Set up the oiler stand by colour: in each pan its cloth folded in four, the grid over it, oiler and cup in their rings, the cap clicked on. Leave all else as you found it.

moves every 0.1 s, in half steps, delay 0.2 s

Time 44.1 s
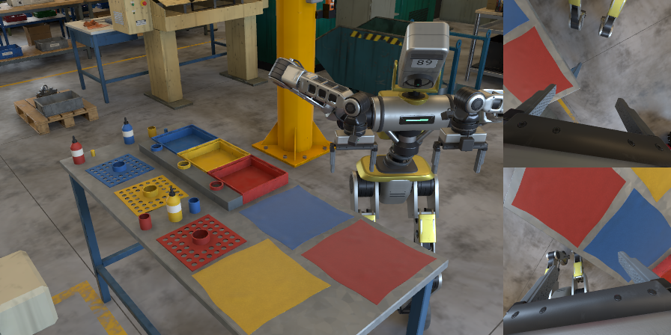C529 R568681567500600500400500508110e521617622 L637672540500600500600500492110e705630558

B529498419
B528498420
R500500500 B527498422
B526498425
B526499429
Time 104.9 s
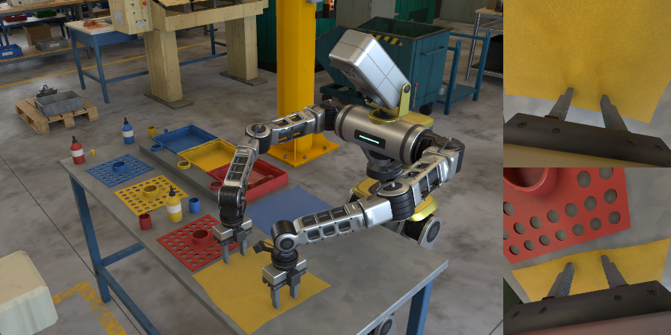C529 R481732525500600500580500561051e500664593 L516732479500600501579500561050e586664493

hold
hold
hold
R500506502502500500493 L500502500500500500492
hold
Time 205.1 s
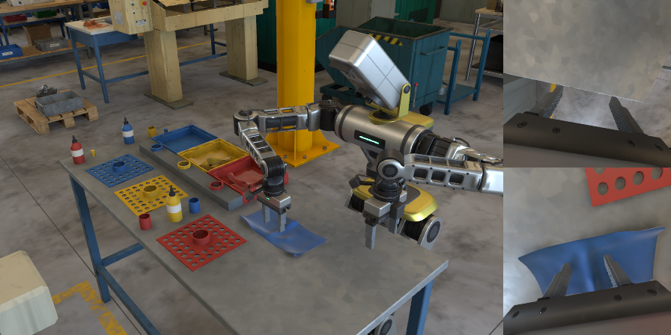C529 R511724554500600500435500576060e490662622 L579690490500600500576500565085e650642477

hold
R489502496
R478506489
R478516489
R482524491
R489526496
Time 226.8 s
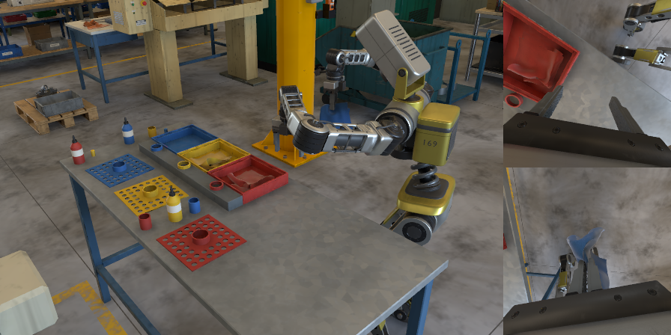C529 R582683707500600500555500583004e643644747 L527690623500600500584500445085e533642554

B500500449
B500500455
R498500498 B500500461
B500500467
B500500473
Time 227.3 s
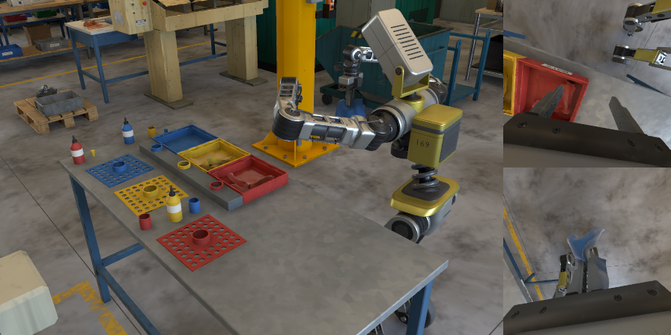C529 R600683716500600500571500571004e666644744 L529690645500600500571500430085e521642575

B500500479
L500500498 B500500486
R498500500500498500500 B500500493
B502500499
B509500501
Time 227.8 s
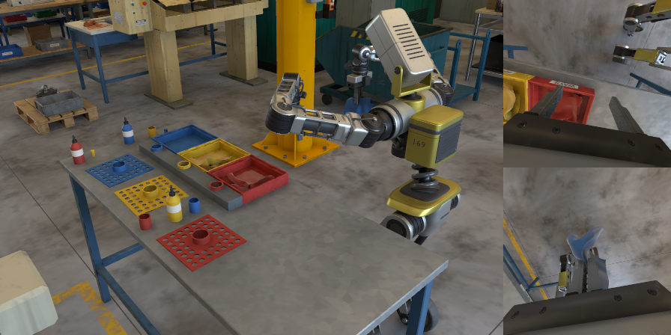C529 R608683719500600500576500565004e674644742 L531690654500600500565500424085e518642584

B517500500
B526500500
B534500500
B541500500
B548500500
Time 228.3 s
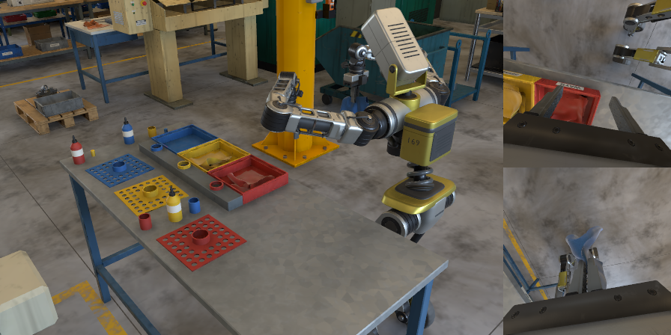C529 R602683726500600500576500565004e667644750 L526690661500600500565500424085e511642592

B554500500
B559500500
B562500500
R500500500 B566500500
B568500500
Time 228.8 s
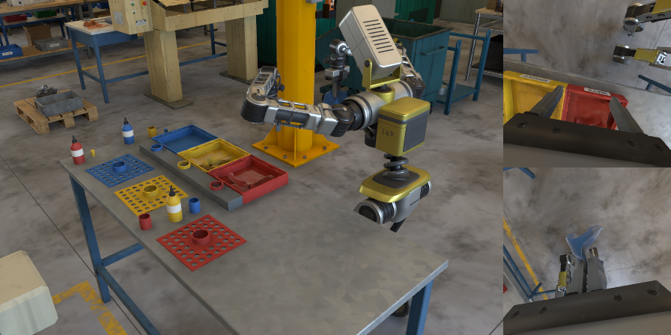C529 R583683748500600500576500565004e647644773 L507690683500600500565500424085e492642615

B569500501
B569500501
B568500500
B566500500
B563500500
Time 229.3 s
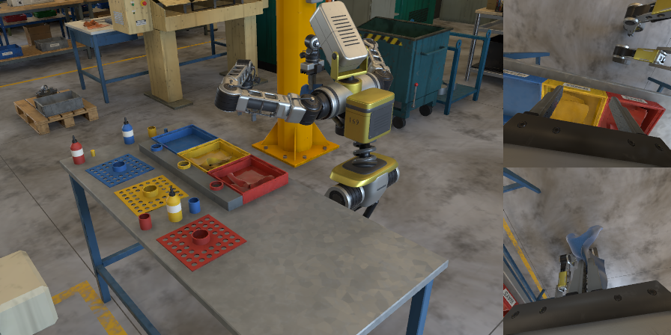C529 R558683776500600500576500565004e622644802 L482690711500600500565500424085e467642643

B559500500
B553500500
B547500500
B541500500
B534500500
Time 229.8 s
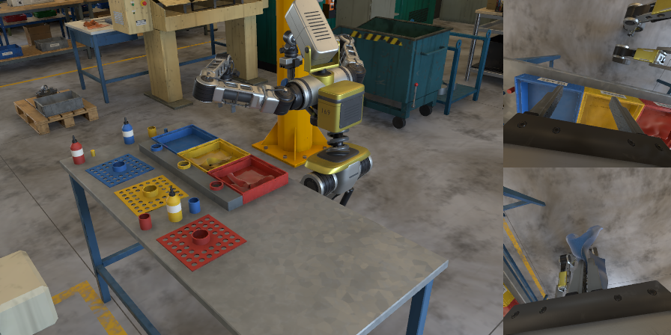C529 R536683801500600500576500565004e602644826 L461691736500600500565500424085e446642667

B526500501
B518500501
B509500500
B503500502
B503500510
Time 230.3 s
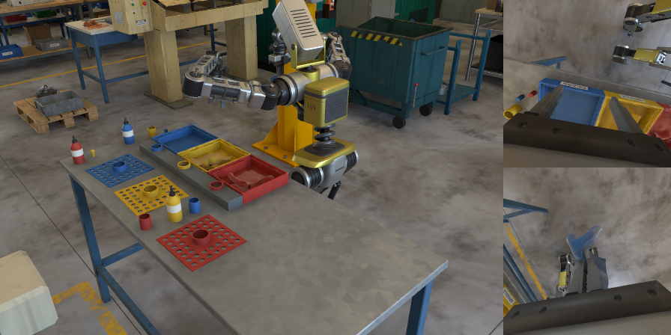C529 R526683812500600500576500566004e593644836 L451691747500600500565500424085e438642676

B508500522
B513500534
L498502498 B517501545
R498500498 B519501554
B522501561
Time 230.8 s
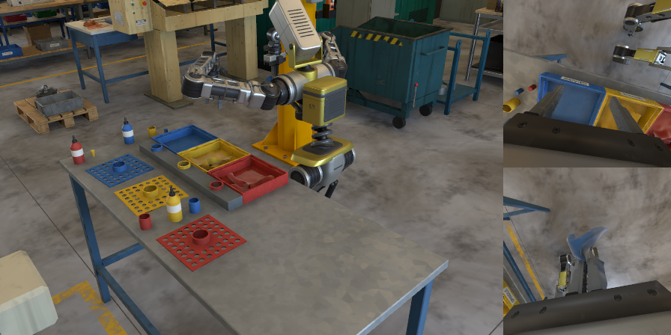C529 R516683812500600500570500571004e578644842 L446690741500600500571500430085e439642668

B524501568
B526502573
L500500498 B527502576
L500500498500498500500 B527502576
B526502575
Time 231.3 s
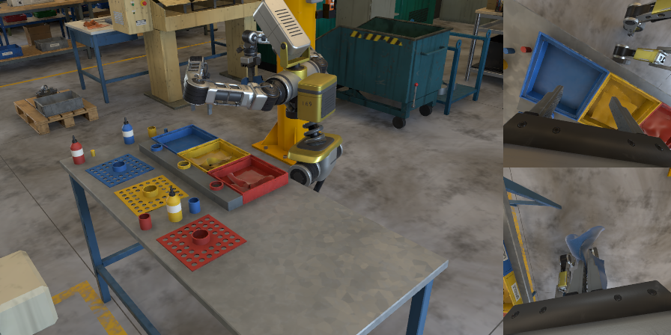C529 R484683807500600500550500587004e534644851 L434690720500600500586500450085e446642647

B525502573
B524501569
B522501563
B520501555
B516501546
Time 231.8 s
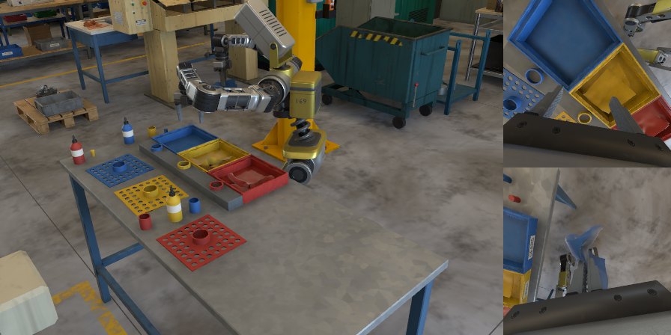C529 R452683792500600500524500597004e489644849 L427691695500600500597500476085e459642628

B512501536
L500498502 B509500524
L500500502500502500500 B505500513
R501500504 L498500502
B500500501
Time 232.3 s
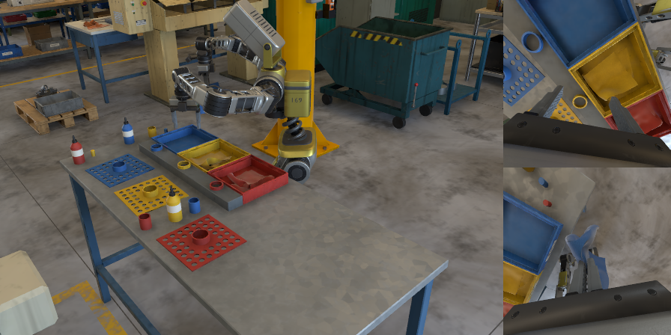C529 R437683781500600500510500599004e469644844 L427690682500600500600500490085e466642621

B501500502
B502500504
B502500506
B502500508
B503500509
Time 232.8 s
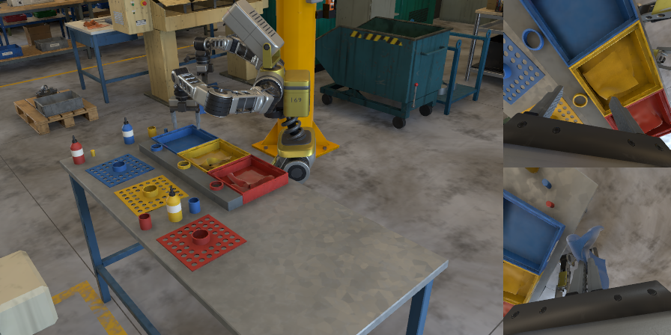C529 R436683780500600500509500600004e467644843 L426690681500600500600500491085e467642621

B504500510
B504500511
B505500512
B505500514
B505500515
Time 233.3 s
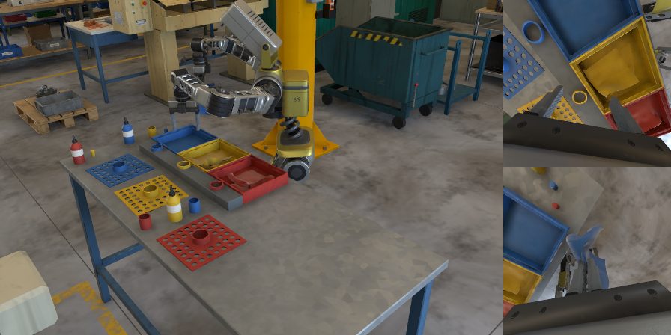C529 R432683777500600500505500600004e461644841 L427690677500600500600500494085e469642619

B505500515
B506500515
B506500516
B506500517
B506500518
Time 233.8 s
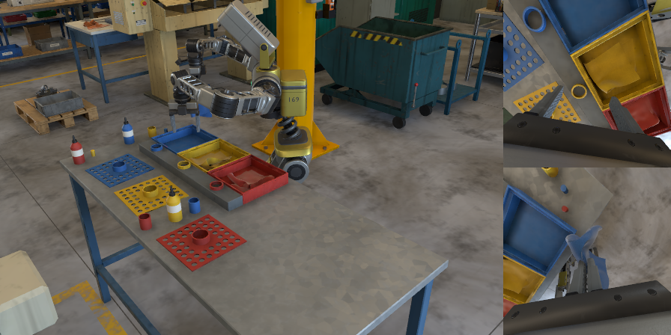C529 R427683772500600500500500600004e452644837 L427690672500600500600500500085e473642616

B506500518
B506500517
B506500517
B506500517
B506500517
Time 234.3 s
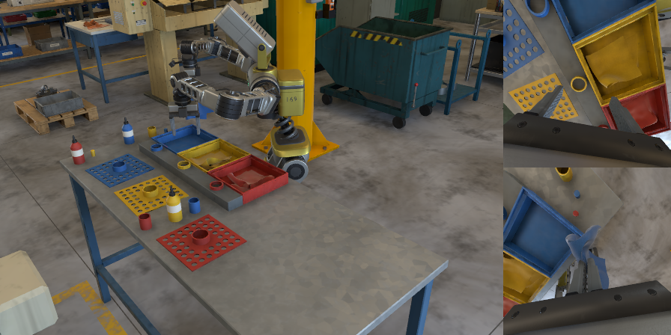C529 R421683766500600500493500600004e442644832 L428690666500600500600500507085e478642613

B506500516
B505500516
B505500515
B505500514
B505500513
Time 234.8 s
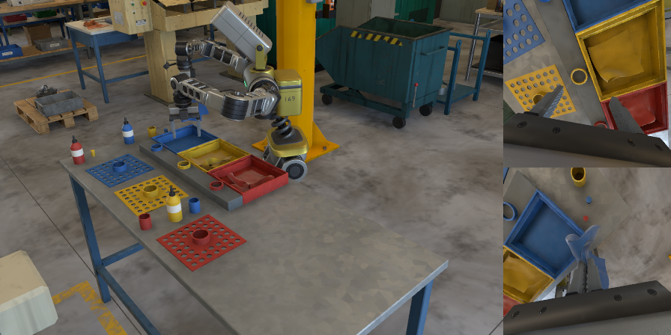C529 R416683759500600500487500599004e433644827 L430690660500600500599500513085e483642610

B504500512
B504500511
B504501510
B503501508
B502500507
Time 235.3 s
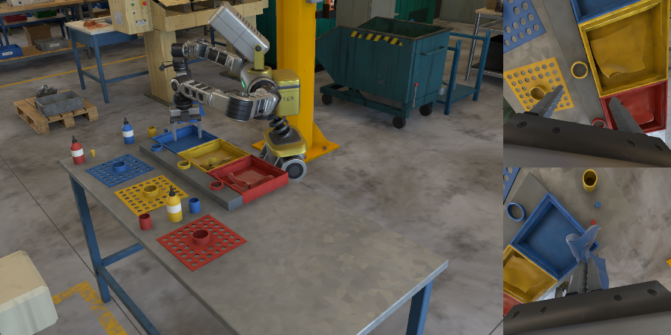C529 R413683754500600500482500598004e426644823 L431690656500600500598500518085e486642609

B502499506
B502500504
B501500502
L500500500
hold
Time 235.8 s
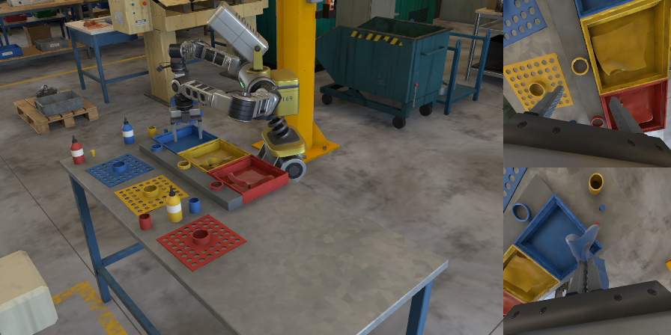C529 R411683752500600500480500598004e424644821 L431690653500600500598500520085e487642608

hold
hold
hold
hold
hold
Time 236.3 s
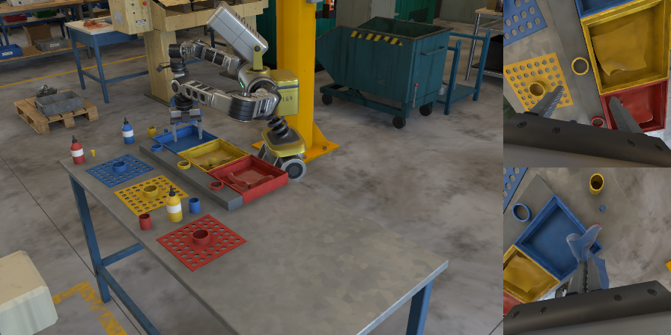C529 R411683752500600500480500598004e424644821 L431690654500600500598500520085e487642608

hold
hold
hold
hold
hold
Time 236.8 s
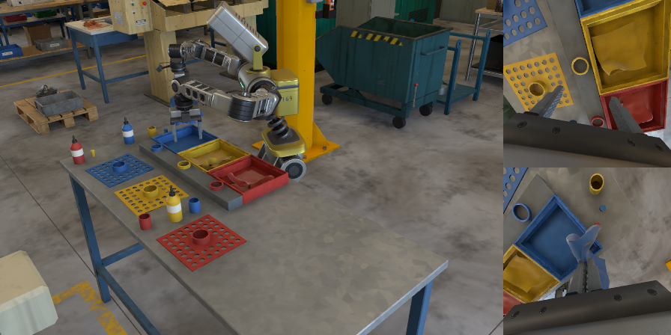C529 R411683752500600500480500598004e424644821 L431690654500600500598500520085e487642608

hold
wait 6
R504500499500506500500
R510500500500516500500
R514500500500524500500
R518500499500528500500
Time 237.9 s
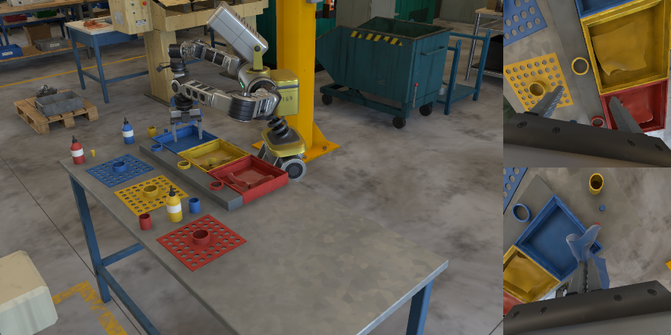C529 R412683752500600500483500599004e424644821 L431690654500600500598500520085e487642608

R522500499500532500500
R522500499500536500500
R522500499500536500500
R524500498500536500500
R524498498500536500500
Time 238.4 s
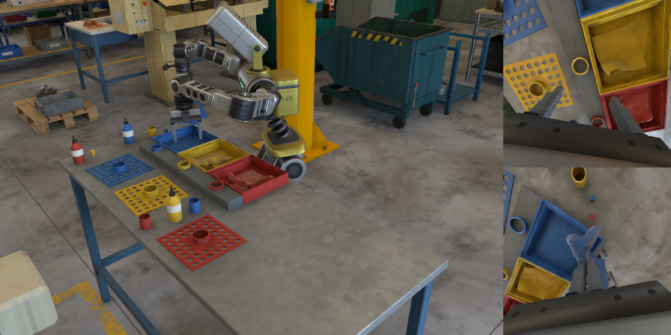C529 R417683751500600500513500599004e425642822 L431690654500600500598500520085e487642608

R522500499500536498500e507486503
R522502499500536498500
R522502501500538500500
R522502501500538500500
R522506501500536500500
